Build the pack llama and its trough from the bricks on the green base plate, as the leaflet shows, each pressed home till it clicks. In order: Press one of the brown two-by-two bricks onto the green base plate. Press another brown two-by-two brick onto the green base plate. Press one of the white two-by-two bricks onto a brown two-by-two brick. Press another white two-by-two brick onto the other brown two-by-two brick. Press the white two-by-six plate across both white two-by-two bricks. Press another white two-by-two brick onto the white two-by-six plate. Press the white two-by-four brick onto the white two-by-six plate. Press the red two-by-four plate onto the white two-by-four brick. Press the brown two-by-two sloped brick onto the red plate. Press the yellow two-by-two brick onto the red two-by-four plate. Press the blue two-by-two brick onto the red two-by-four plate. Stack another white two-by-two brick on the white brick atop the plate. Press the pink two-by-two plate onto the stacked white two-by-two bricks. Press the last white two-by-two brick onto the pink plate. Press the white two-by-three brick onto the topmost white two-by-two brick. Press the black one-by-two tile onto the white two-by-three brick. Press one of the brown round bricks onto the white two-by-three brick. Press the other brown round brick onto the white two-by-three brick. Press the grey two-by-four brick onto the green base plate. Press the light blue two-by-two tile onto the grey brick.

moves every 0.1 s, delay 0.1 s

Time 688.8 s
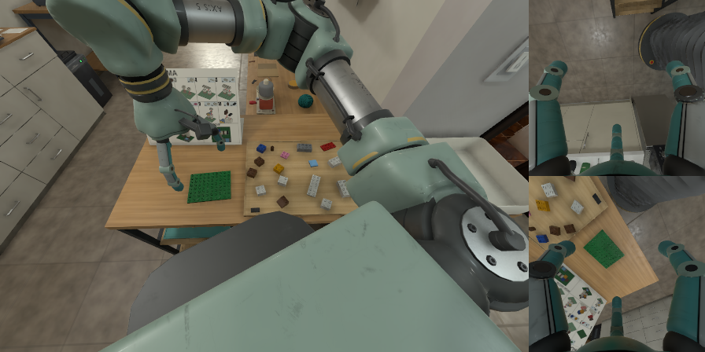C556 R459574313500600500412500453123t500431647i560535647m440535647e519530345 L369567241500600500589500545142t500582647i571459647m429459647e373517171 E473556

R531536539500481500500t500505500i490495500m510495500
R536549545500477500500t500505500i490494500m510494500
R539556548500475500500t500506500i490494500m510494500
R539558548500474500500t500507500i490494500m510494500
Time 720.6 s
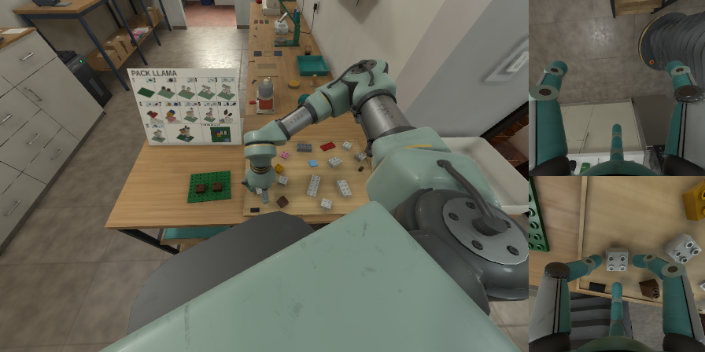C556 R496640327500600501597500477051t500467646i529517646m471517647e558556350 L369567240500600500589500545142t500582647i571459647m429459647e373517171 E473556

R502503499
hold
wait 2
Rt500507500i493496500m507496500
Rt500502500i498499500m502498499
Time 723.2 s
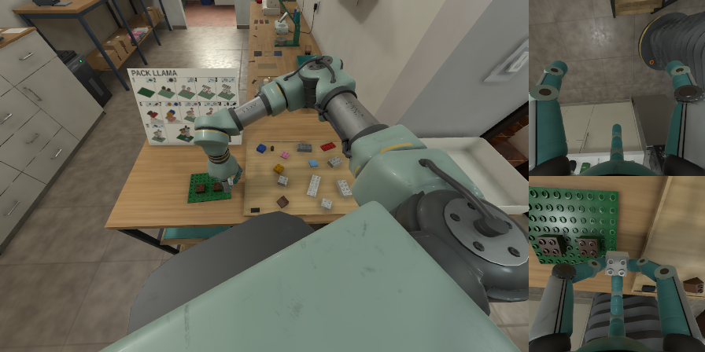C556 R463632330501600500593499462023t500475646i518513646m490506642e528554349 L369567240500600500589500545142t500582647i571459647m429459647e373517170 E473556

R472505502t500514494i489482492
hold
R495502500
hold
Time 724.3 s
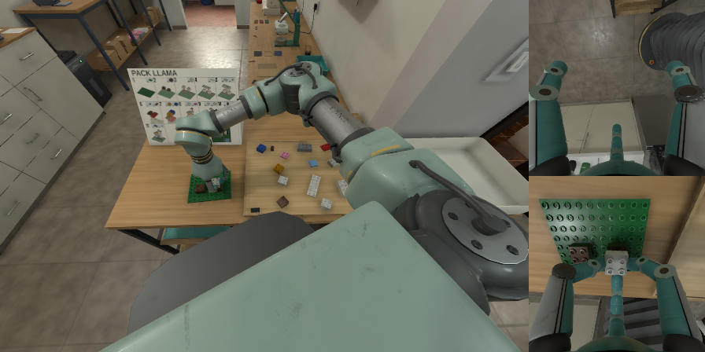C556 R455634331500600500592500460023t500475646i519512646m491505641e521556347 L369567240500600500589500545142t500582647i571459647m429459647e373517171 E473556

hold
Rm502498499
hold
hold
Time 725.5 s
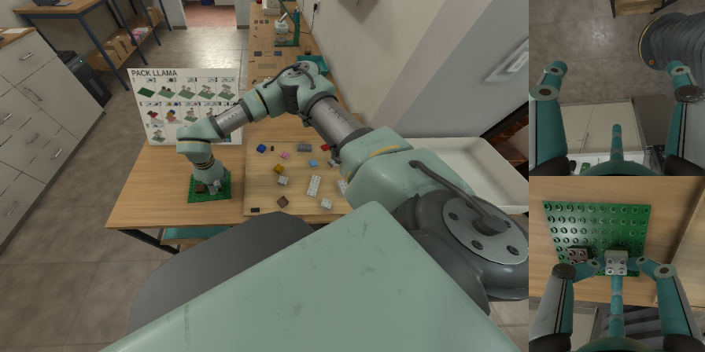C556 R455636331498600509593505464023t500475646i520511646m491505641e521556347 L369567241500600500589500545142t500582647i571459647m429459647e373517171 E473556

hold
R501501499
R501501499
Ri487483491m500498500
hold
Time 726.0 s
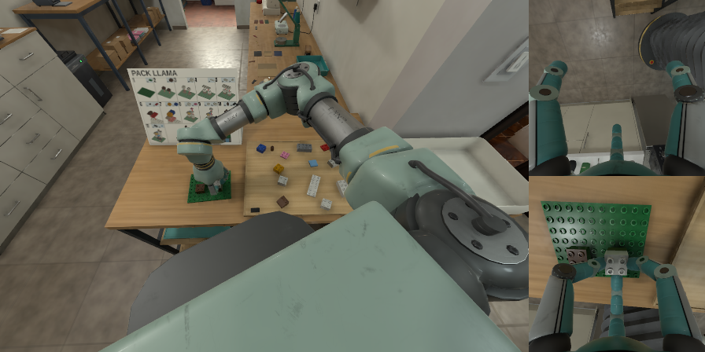C556 R455637331498600509593505464023t500475646i520511646m490505642e520556347 L369567241500600500589500545142t500582647i571459647m429459647e373517171 E473556

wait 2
R502500498
R502500497
R502500497500501500500
Rt501515494i488483491m500501500
hold
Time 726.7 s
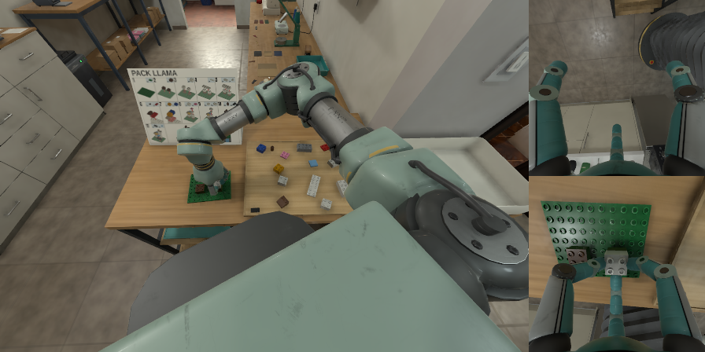C556 R456637331498600509593506463023t500475646i520511646m490504642e520556347 L369567241500600500589500545142t500582647i571459647m429459647e373517171 E473556

R502502499
R502505499
R501507500i486485491m507497496
R502510499
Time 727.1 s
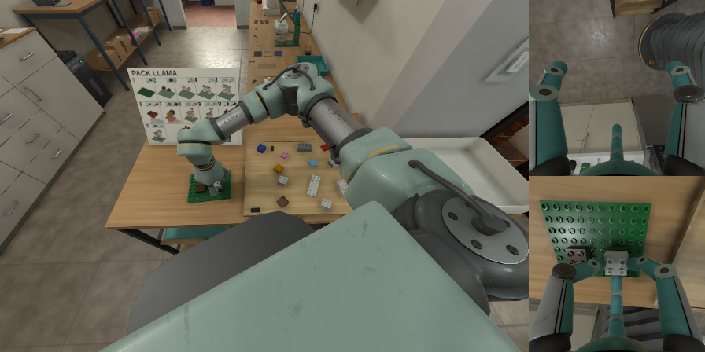C556 R455637331498600509593506463023t500475646i520512646m490505641e520557347 L369567241500600500589500545142t500582647i571459647m429459647e373517171 E473556

R502512499t501516493i487483491m503499498
hold
R502508499t501516493i486482491m502499499
R502504499t500517493i479487489m509495495
R502500499t500518492i478487488m510494494
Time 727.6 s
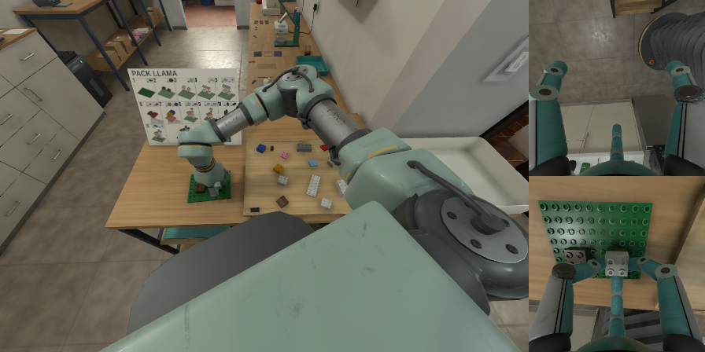C556 R455638331497599510593506463022t500476645i520512645m491505641e520558348 L369567241500600500589500545142t500582647i571459647m429459647e373517171 E473556

R502499499
R503499499i479485488
R503499499
hold
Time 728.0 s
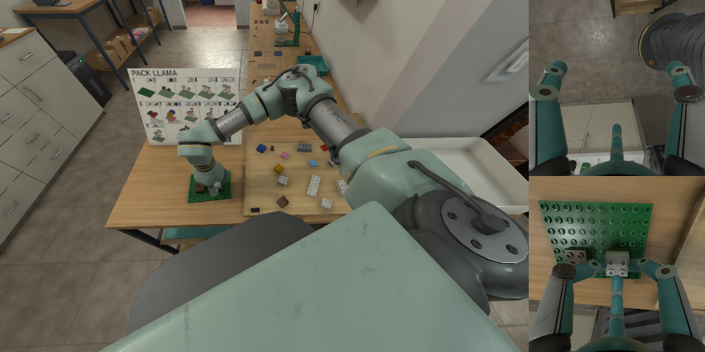C556 R456638331498600510593506463022t500476645i519513645m491505641e520557347 L369567241500600500589500545142t500582647i571459647m429459647e373517171 E473556

hold
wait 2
R501499499t500513495i485487492m508495495
R501498499t500505499i495496498m503498499
R501497499t500499500i501500500m499500500
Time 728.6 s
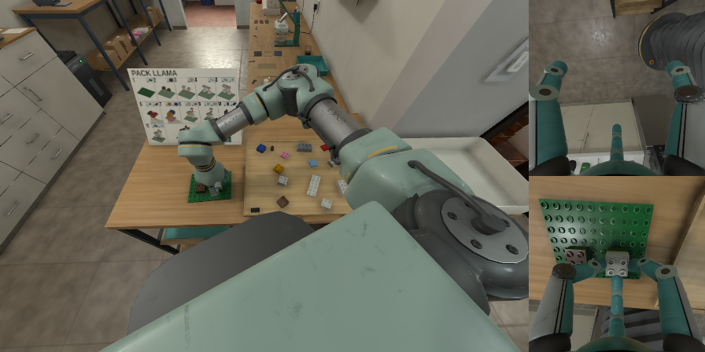C556 R456638331498600509593505463022t500476645i519514645m491505641e520557347 L369567241500600500589500545142t500582647i571459647m429459647e373517171 E473556

R501495499t500498500i502501500m498501500
R501485500t500497500i502501500m497502500
R503473500t500496500i503502500m496502500
R511461503t500493500i507503500m487507503
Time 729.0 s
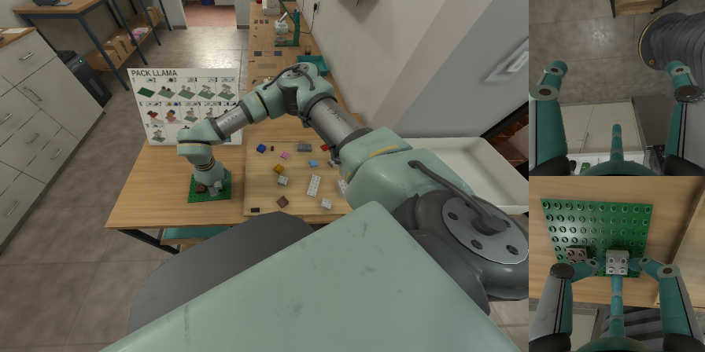C556 R456635331498600509593505463029t500472646i522515646m488507642e521555347 L369567240500600500589500545142t500582647i571459647m429459647e373517170 E473556

R524456506t500495500i506502501m486508504
R545465512i505500501m487507504
R564478517499500500500m492505503
R578491521498500499500
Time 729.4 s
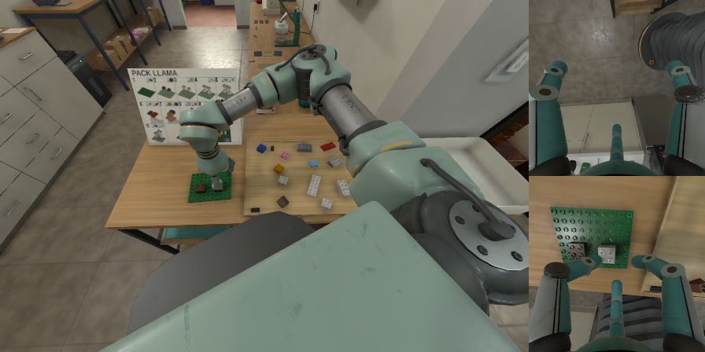C556 R463625333498600509593506463046t500467646i528517646m475514645e527548349 L369567240500600500589500545142t500582647i571459647m429459647e374517171 E473556

R585499523m498502501
R587503523498500499500
R587504523e589495491
R587504523498501499500m499500500
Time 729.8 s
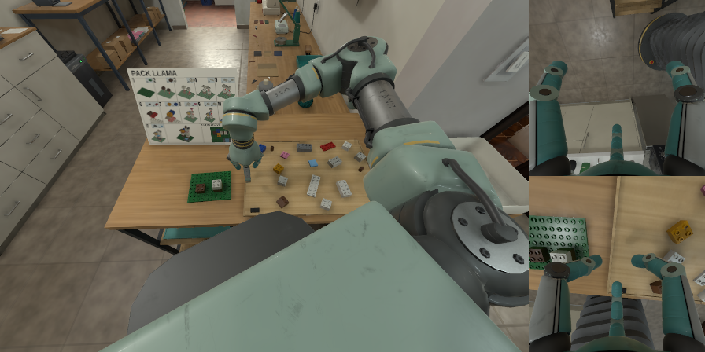C556 R487624340498600508593505463049t500467646i528516647m472516647e551546351 L369567240500600500589500545142t500582647i571459647m429459647e373517170 E473556

R587504523
R587505523498501499500
R587505523
R587505523498500500500
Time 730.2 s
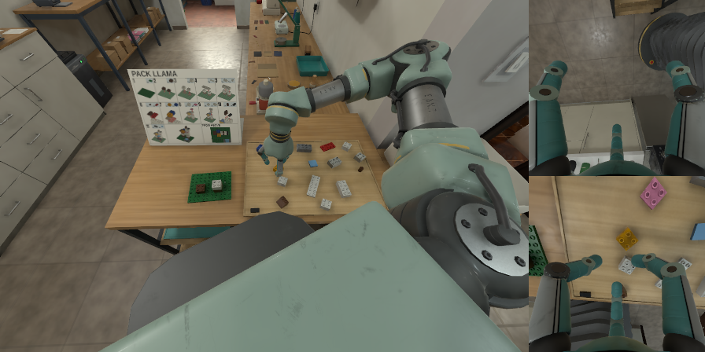C556 R516627348499600505592503462049t500467646i528516647m472516647e584546343 L369568240500600500589500545142t500582647i571459647m429459647e373518170 E473556

R587505523
R587505523498500499500
R587505523
R587504523498501499500
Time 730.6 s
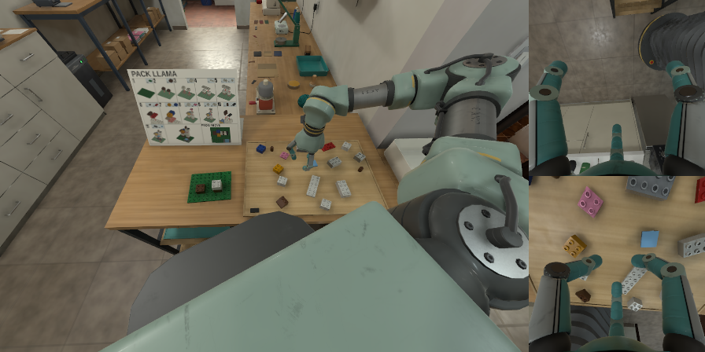C556 R542628355499600504592502462049t500467646i528516647m472516647e605547329 L369567241500600500589500545142t500582647i571459647m429459647e372518171 E473556

R587504523
R587505523
R587505522499500499500
R586504523499500499500
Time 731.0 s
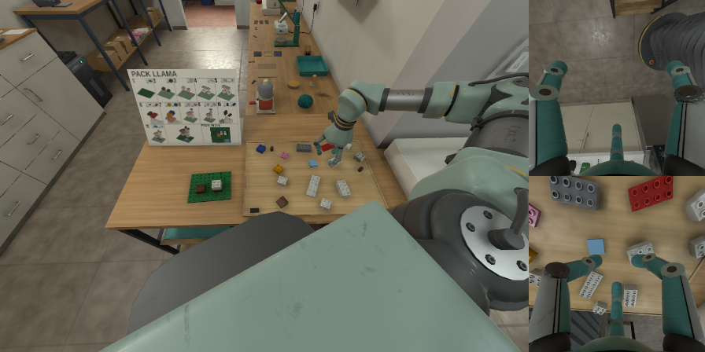C556 R567630363499600502592502461049t500467646i528516647m472516647e617550316 L369567241500600500589500545142t500582647i571459647m429459647e372518171 E473556

R586504522
R584505522499500499500
R579507521499500499500
R564510517
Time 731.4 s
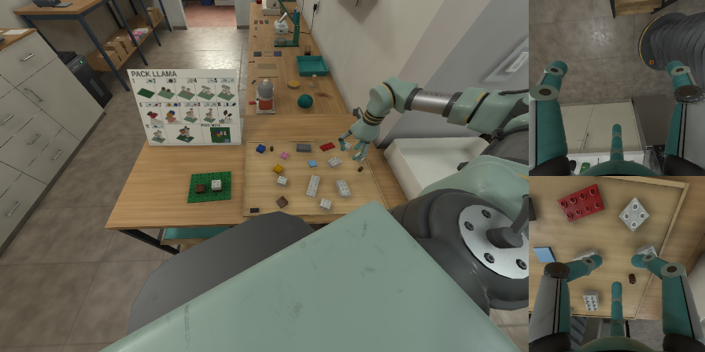C556 R592632370499600500592501461049t500467646i528516647m472516647e622551309 L369567241500600500589500545142t500582647i571459647m429459647e372518171 E473556

R546511512
R527509506
hold
hold
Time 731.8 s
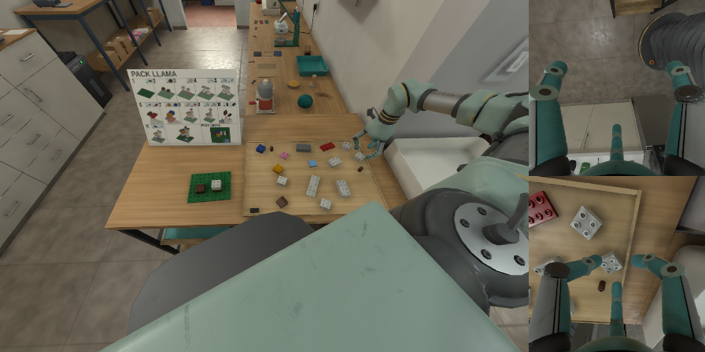C556 R604635373500600500592500461049t500467646i528516647m472516647e622551309 L368567241500600500589500545142t500582647i571459647m429459647e372518171 E473556

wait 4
R499498499
R498498498
hold
hold
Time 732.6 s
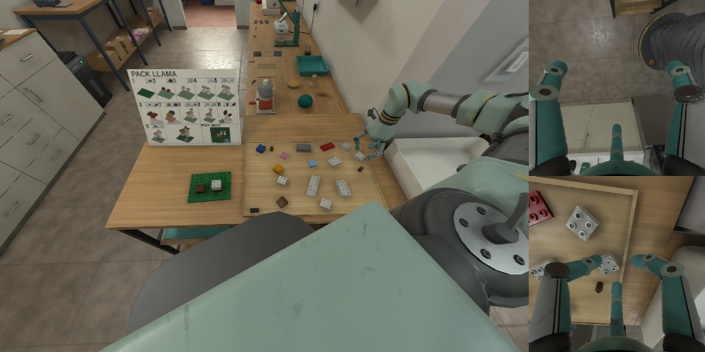C556 R604635373500600500592500461049t500467646i528516647m472516647e622551309 L369567241500600500589500545142t500582647i571459647m429459647e372518171 E473556

hold
hold
R500499499
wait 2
R499504499
R498509500
R498514500
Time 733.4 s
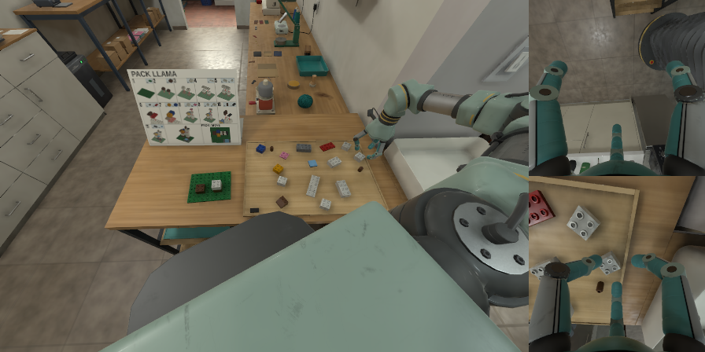C556 R604636373500600500592500461049t500467646i528516647m472516647e622552309 L369567241500600500589500545142t500582647i571459647m429459647e372518171 E473556

R498516500
R499514499
R500511499
hold
